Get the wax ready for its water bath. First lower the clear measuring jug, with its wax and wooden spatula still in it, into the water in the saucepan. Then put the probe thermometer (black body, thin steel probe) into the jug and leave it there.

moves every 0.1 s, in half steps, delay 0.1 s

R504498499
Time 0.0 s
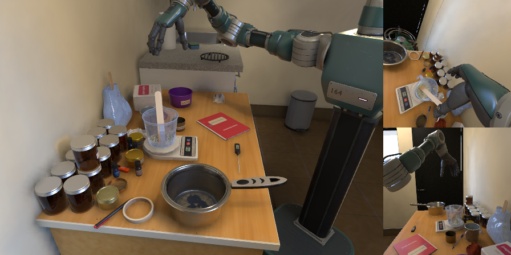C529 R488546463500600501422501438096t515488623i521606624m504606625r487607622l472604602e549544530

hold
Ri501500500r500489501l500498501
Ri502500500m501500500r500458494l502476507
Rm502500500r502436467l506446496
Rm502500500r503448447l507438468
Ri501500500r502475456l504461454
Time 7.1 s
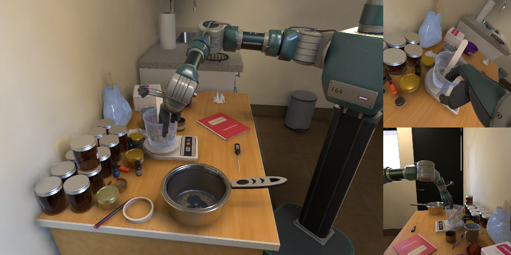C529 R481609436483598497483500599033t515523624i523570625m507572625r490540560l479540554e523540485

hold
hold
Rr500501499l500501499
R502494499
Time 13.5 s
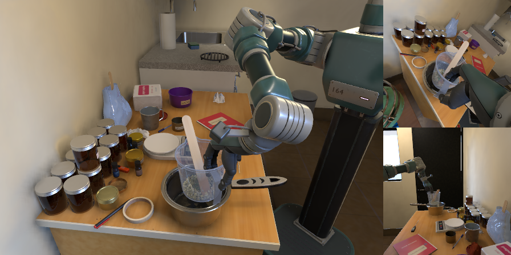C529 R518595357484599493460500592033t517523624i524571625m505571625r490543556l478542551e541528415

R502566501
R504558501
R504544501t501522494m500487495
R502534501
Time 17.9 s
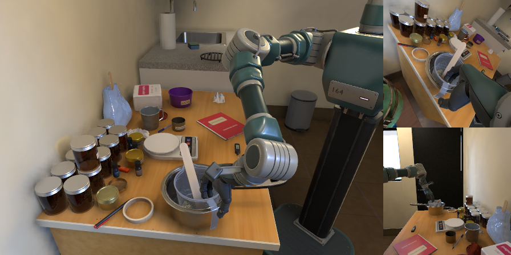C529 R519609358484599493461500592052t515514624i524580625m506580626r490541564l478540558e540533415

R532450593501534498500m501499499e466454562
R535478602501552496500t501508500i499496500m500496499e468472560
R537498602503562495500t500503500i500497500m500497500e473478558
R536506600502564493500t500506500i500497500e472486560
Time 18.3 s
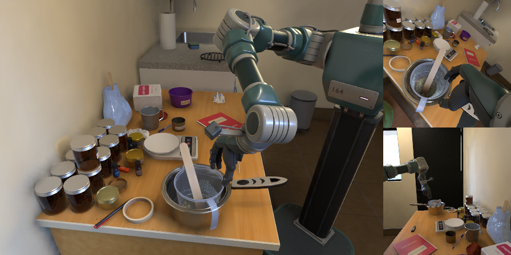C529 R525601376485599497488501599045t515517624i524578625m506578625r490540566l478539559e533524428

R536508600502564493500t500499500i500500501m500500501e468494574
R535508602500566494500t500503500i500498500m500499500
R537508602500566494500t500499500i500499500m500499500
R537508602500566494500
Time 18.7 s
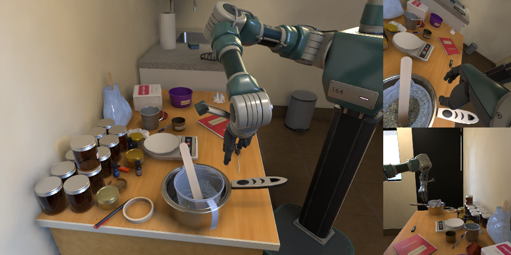C529 R532602397489599503532501595042t515519624i524576626m506576625r490540566l478539559e526523446

R537510602498564494500e474520623
R535510602498564494500e482520630
R535508602496564495500
R535508602496566495500
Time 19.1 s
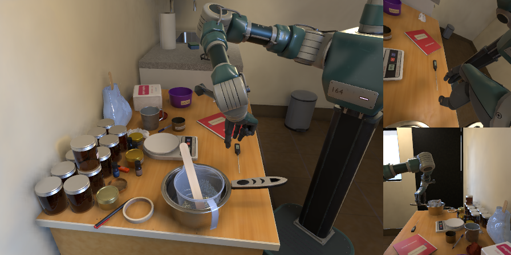C529 R538604415493600505566501575042t515518624i524575625m506575625r490540566l478539559e523526465

R537508602497564497500
R536510600497564497500e537546660
R535516598497562497500e555566663
R533526597495562497500
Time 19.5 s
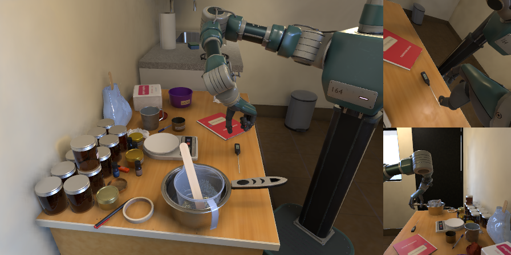C529 R545606436498600504592501538042t515518624i524575625m506575625r490540566l478539559e527531496

R528550579496560499500
R523580556496554499500
R513588530498538499500
R503576512500520500500
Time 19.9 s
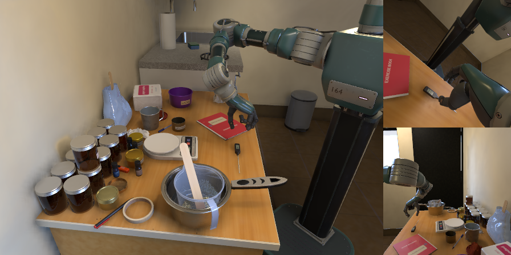C529 R552619453500600500600500493042t515518624i524575625m506575625r490540566l478539559e543546525

R501548502
R502520499
hold
hold
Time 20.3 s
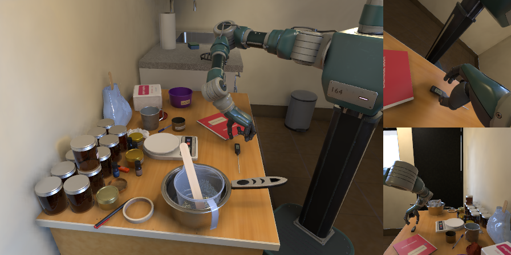C529 R552627454500600501599500488042t515518624i524575625m506575625r490540566l478539559e542546524

R502498499
hold
hold
hold
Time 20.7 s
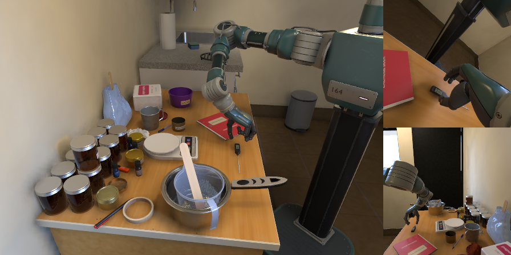C529 R552627454500600500599500488042t515518624i524575625m506575625r490540566l478539559e543546524

R502500499
hold
hold
hold
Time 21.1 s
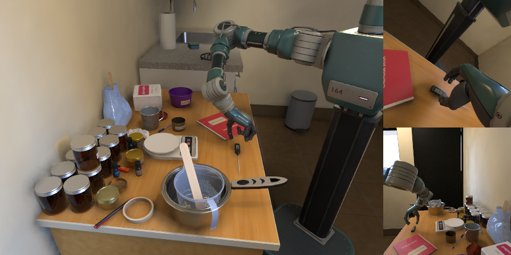C529 R551627454500600500599500488042t515518624i524575625m506575625r490540566l478539559e542546524

hold
hold
hold
hold
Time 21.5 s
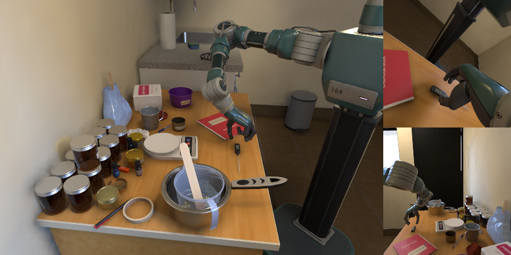C529 R551627454500600500599500488042t515518624i524575625m506575625r490540566l478539559e542546524

hold
hold
hold
hold
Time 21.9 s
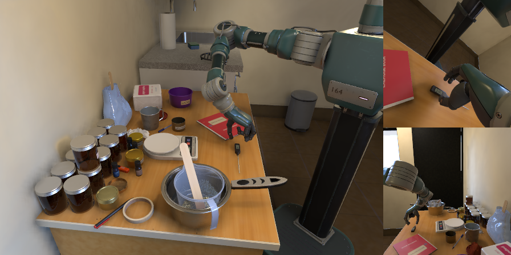C529 R551627454500600500599500488042t515518624i524575625m506575625r490540566l478539559e542546524

hold
hold
hold
hold
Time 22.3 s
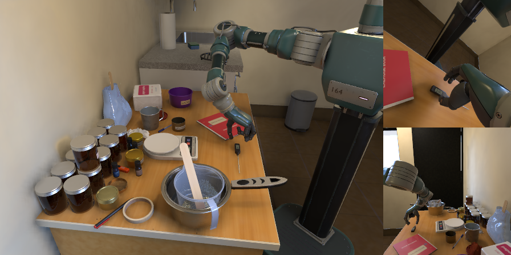C529 R551627454500600500599500488042t515518624i524575625m506575625r490540566l478539559e542546524

hold
hold
hold
hold
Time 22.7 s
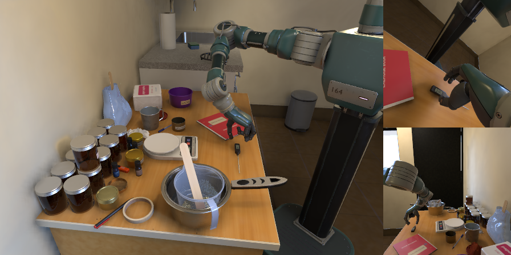C529 R551627454500600500599500488042t515518624i524575625m506575625r490540566l478539559e542546524

hold
hold
hold
hold
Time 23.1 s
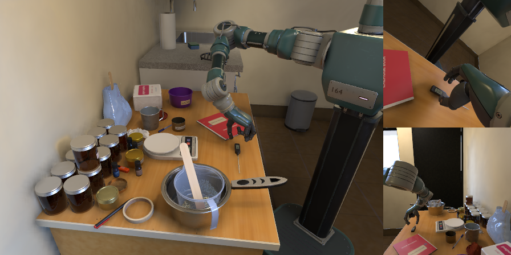C529 R551627454500600500599500488042t515518624i524575625m506575625r490540566l478539559e542546524

hold
hold
hold
hold
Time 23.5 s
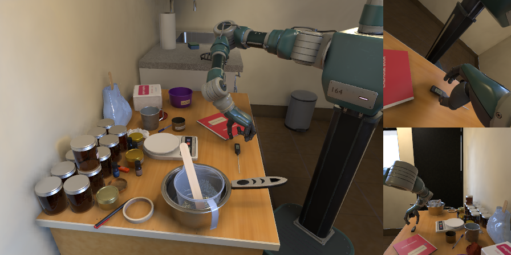C529 R551627454500600500599500488042t515518624i524575625m506575625r490540566l478539559e542546524

hold
hold
hold
hold
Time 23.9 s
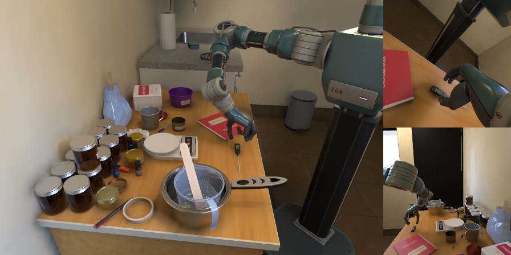C529 R551627454500600500599500488042t515518624i524575625m506575625r490540566l478539559e542546524

hold
hold
hold
hold
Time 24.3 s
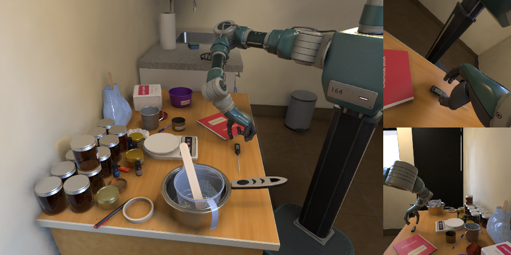C529 R551627454500600500599500488042t515518624i524575625m506575625r490540566l478539559e542546524

hold
hold
R504518499500498500500
R506538498
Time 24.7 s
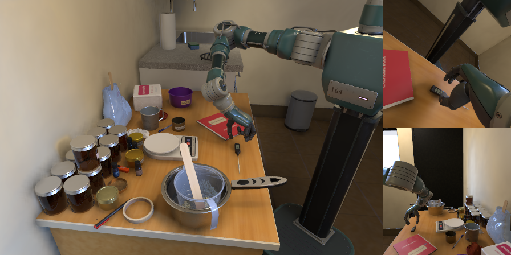C529 R551627454500600500599500488042t515518624i524575625m506575625r490540566l478539559e542546523

R506548498500498500500
R504544499498498501500t500502500i500497500m500498500
R504536499t500503500i500498500
R504526501t501511498i499495499m500495499r500501498l500500499
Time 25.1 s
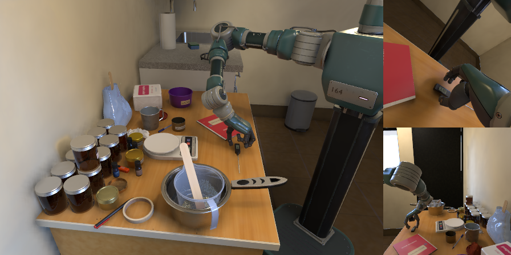C529 R552637454500600500600500490040t515519624i524574625m506575625r490540566l478539559e539547519

R502514499t500501500i500499500m500499500r500500501l501500500
R502506499t500508499i500495499m500496499r500500499l501500499
Rt501514497i499491499m500493498r500500497l501501498
Rt501521495i499488498m500490497r500500497l501500497
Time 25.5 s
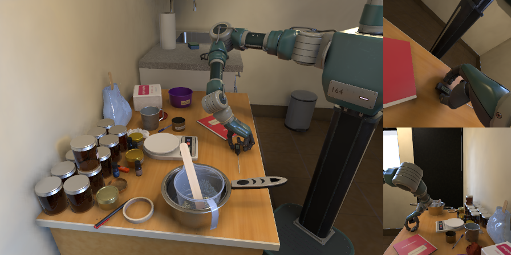C529 R552639454500600500600500490032t516524624i524571625m506571624r490540565l479539559e538547519

Rt501519495i499490498m500492498r500500497
Rt501512497i499490498m500493499r500500497l500500498
Ri499489498m499492499l500500498e508512506
Rt501512496m499492498r500500497l500500498
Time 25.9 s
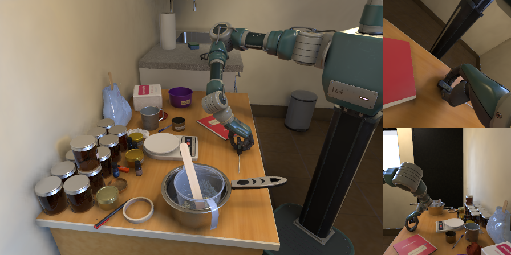C529 R552639454501600500600499490016t516534622i523567624m507565624r490540561l479539555e538548519

Rt501514495i499488497m499491497r500501497l500501498
Rt502516494l500501498
Rr500501498l500501498
hold
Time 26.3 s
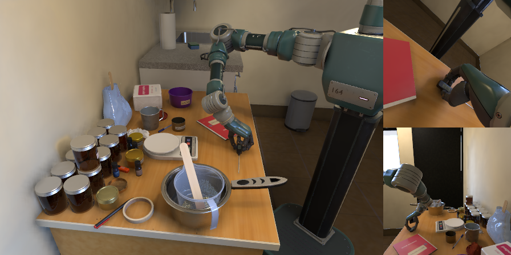C529 R552639454501600500599499490016t516534622i524565625m506564624r490541558l478540553e539549519

Rr500501498l500501499
hold
hold
Rr499502499l500501499
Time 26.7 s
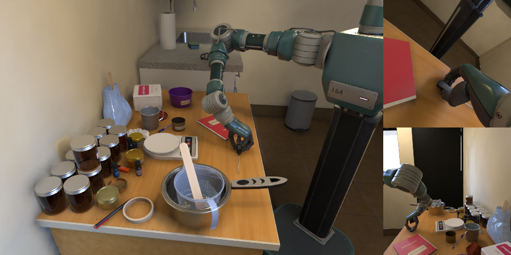C529 R552639454501600500599499490016t516534622i524565625m506564624r490542556l478541551e539549519

hold
hold
hold
hold
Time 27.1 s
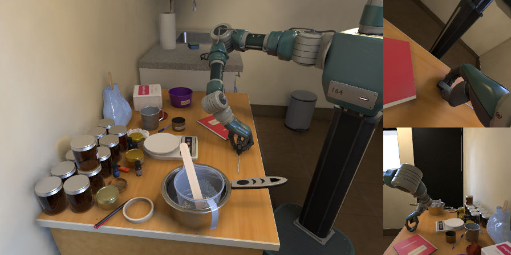C529 R552639454501600500599499490016t516534622i524565625m506564624r489543556l478542551e539549519

hold
hold
hold
R498478501
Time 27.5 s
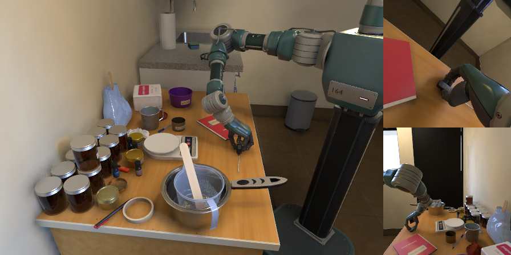C529 R552639454501600500599499490016t516534622i524565625m506564624r489543556l478542551e539549519

R498448501
R501412498501498502500
R502390493504494501500
R491388476511478501500
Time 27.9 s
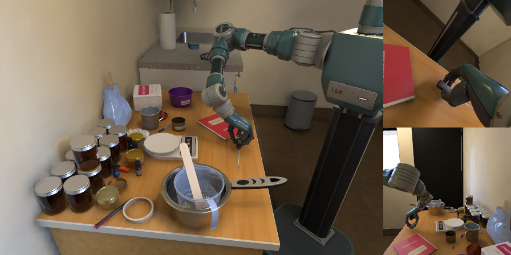C529 R552627453500600500600500491016t516534623i524565625m506564624r489543556l478542551e543547524

R478402454516462499500
R468422434523450501500
R466440427524446503500
R465452425525444505500
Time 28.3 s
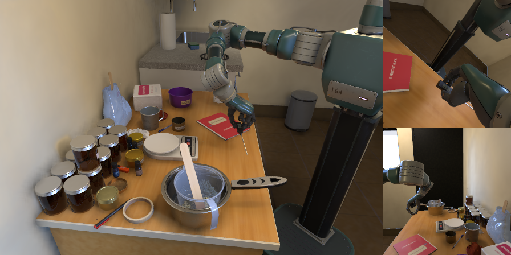C529 R546608444498599512598500518016t516534623i524565625m506564624r489543556l478542551e529541503

R467458424523444508500
R467462424522444510500e470458357
R466464422520444513500e487442358
R465466423519444515500e505428361
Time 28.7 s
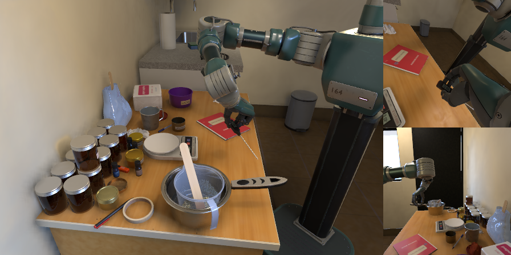C529 R539600431487596523586499551016t516534623i524565625m506564624r489543556l478542551e523535481

R465466425518444518500e519428369
R466464427515444521500e532432382
R466464427513444521500e541434394
R464466429511444522500e542448408
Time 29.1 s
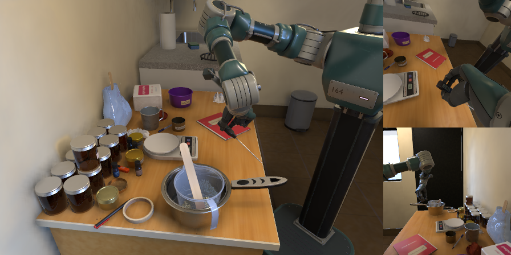C529 R529592414464590526556499583016t516534623i524565625m506564624r489543556l478542551e528517448

R464466429511444522500e538464424
R464466429507444523500e545456434
R464466429505444524500e544458445
R464464429501444525500e533470463
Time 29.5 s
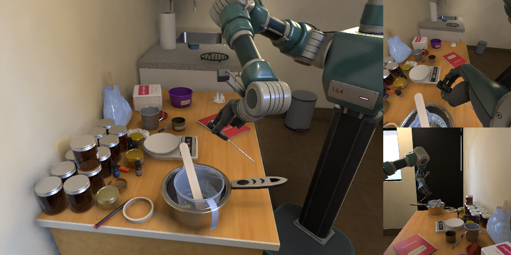C529 R520584398442581513519498598016t516534623i524565625m506564624r489543556l478542551e537508434

R465468431499444525500e517488480
R461468432497444524500
R461468430495444525500
R459468427494446523500e499496504
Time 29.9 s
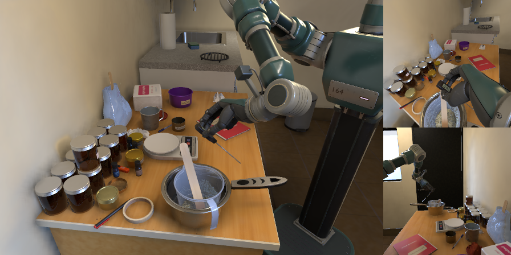C529 R511577383430570487480498598016t516534623i524565625m506564624r489543556l478542551e540504431

R459474425493452519500e488512508
R465492437493466512500e486522502
R475508457494482508500e486530496
R489510478e490524495
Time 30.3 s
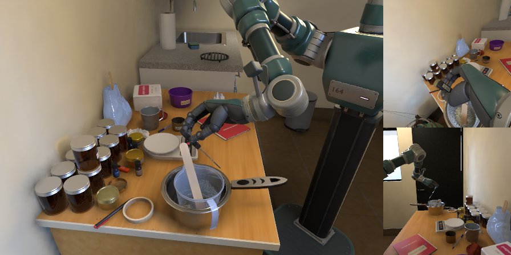C529 R503573368429561464453497588016t516534623i524565625m506564624r489543556l478542551e538508431

hold
hold
R504500501
hold
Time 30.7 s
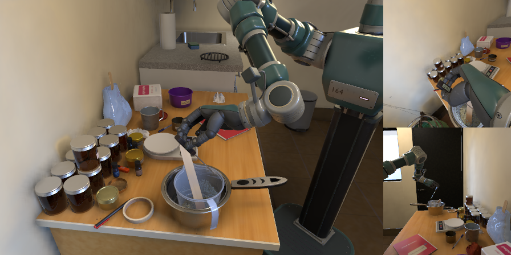C529 R502574367429559462452498588016t516534623i524565625m506564624r489543556l478542551e538509431

hold
R504500501
hold
R504500501
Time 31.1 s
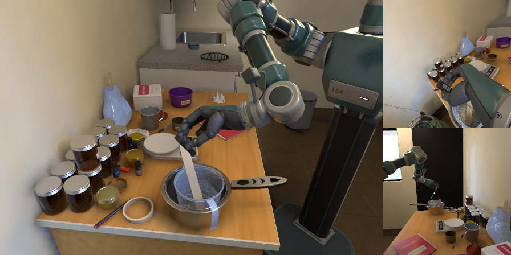C529 R502574367429559462452498588016t516534623i524565625m506564624r489543556l478542551e538509431

hold
hold
hold
hold
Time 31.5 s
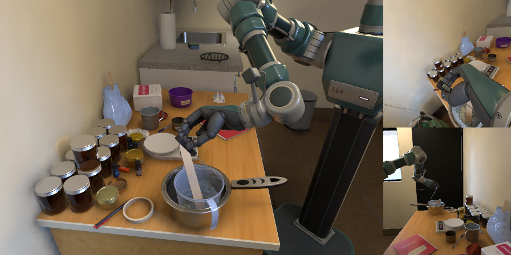C529 R502574367429559462452498588016t516534623i524565625m506564624r489543556l478542551e538509431

hold
hold
hold
hold
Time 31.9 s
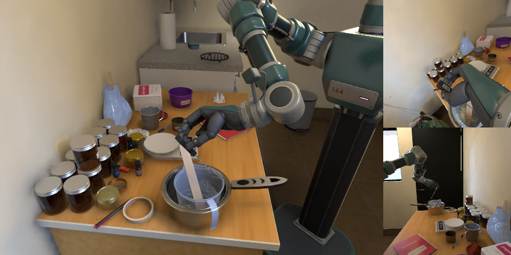C529 R502575367429559462452498588016t516534623i524565625m506564624r489543556l478542551e538509431

hold
hold
hold
hold
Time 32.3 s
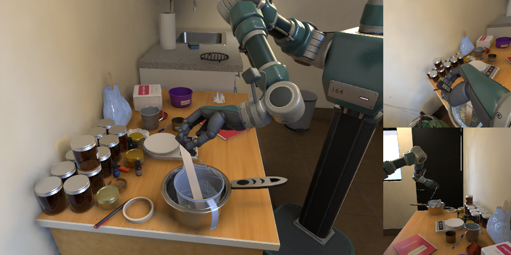C529 R502575367429559462452498588016t516534623i524565625m506564624r489543556l478542551e538509431

hold
hold
hold
hold
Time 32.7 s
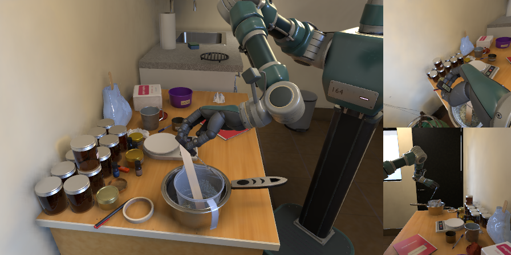C529 R502574367429559462452498588016t516534623i524565625m506564624r489543556l478542551e538509431

hold
hold
hold
hold
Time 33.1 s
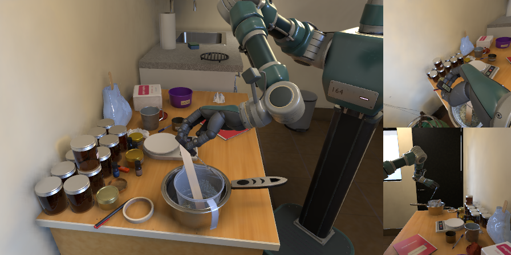C529 R502574367429559462452498588016t516534623i524565625m506564624r489543556l478542551e538509431

hold
hold
hold
hold
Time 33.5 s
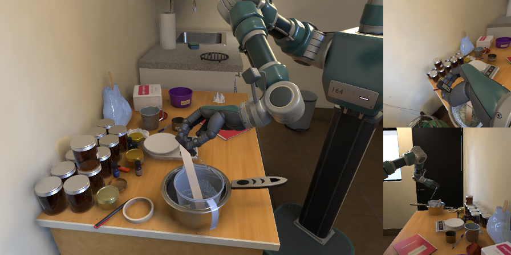C529 R502574367429559462452498588016t516534623i524565625m506564624r489543556l478542551e538509431

hold
hold
hold
hold
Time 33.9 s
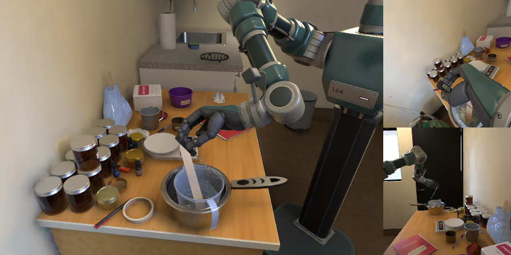C529 R502574367429559462452498588016t516534623i524565625m506564624r489543556l478542551e538509431

hold
hold
hold
R499526498502500499500
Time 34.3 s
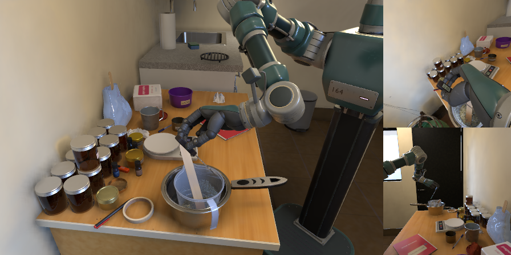C529 R502574367429559462452498588016t516534623i524565625m506564624r489543556l478542551e538509431

R497554497502498499500e484546488
R497576497504498499500e476568488
R499582498e480570487
R502586499502498499500e481576487
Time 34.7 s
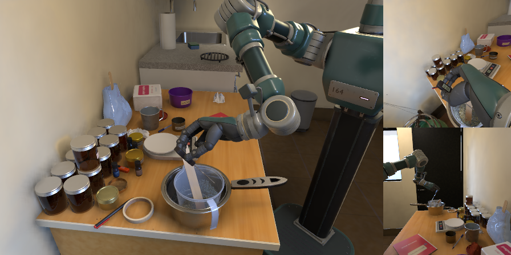C529 R501586366430561463451497587016t516534623i524565625m506564624r489543556l478542551e534520428

R504582499e486572488
R504570501e491560490
R504554501e497546488
R504540501e494544495
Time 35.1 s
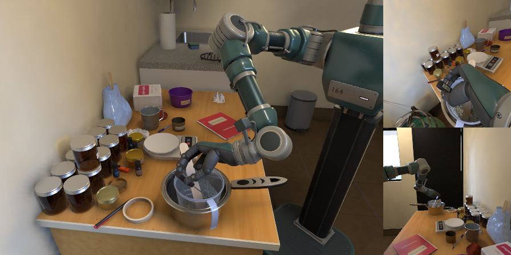C529 R501602366430561463450496587016t516534623i524565625m506564624r489543556l478542551e532532426

R502532501e492544502
R502520501e495530504
hold
hold
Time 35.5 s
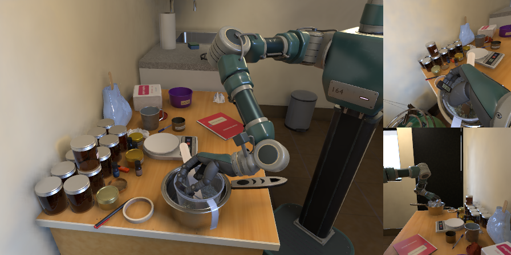C529 R501608366430561463451496587016t516534623i524565625m506564624r489543556l478542551e531538427

Ri498489497m500491496
hold
hold
R500498500
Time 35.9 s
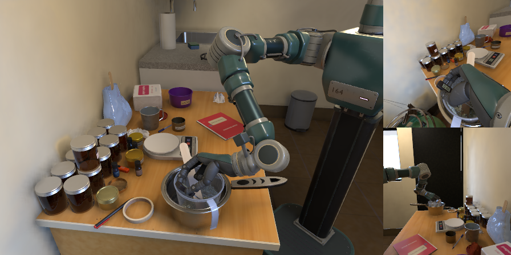C529 R501608366430561463450496587016t516533623i523565625m506564624r489543556l478542551e531538427

hold
hold
hold
hold
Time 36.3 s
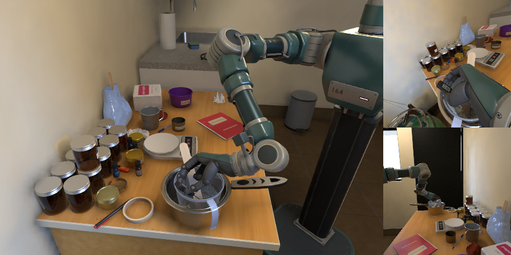C529 R501608366430561463450496587016t516533623i523565625m506564623r489543556l478542551e531538427

hold
hold
hold
Rt502513496i499492498m500494498
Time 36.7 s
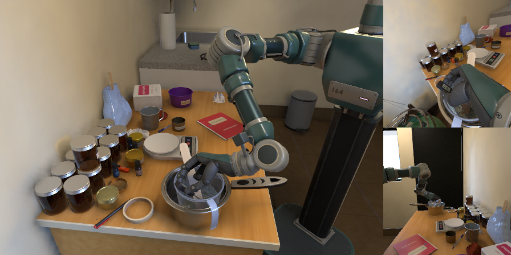C529 R501608366430561463450496587016t516533623i523565625m506564623r489543556l478542551e531538427

Rt501504499i500497500m500498500
Rt500499500i500501500m500501500
Rt500499500i500501500m500501500
Rt500499500i500502500m500502500
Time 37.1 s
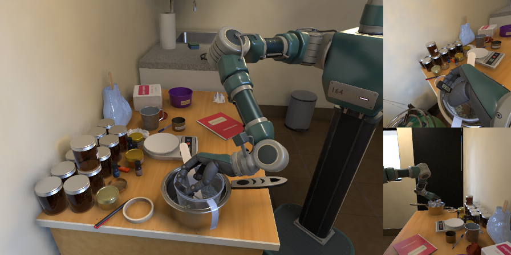C529 R501608366430561463450496587019t516532623i523566625m506565624r489543556l478542551e531538427

Rt500498500i500502500m500502500
Rt500496500i500504500m500504500
Rt500496500m500503500
Rt500495501i500502500r500499502l500499501
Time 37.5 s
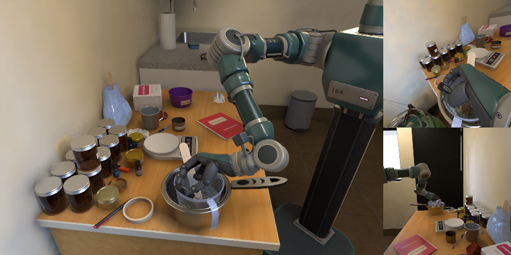C529 R501608366430561463450496587025t516529623i523569625m506568624r489543556l478542551e531538427

Rt500496501m500502501r500498506l501498505
R504494501t500496501i500501500r500498504l501497505
R515480508r500498507l501498506
R527458513t500496500i501503500m500503500l500500503
